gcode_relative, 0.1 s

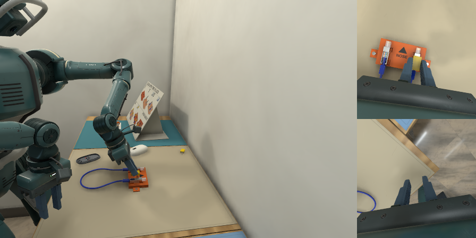R 327 -229 91, 1 1 -100, -31 -95 -1, 28. L 471 46 61, 45 14 -88, 30 -95 0, 18. Base. Camera 666 -695 508, -6 95 -30, 99 8 7

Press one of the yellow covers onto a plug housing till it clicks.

T2 G91 G1 X-0.6 Y-0.3 Z-3.4 A0.0 B0.0 C0.0 S0.0
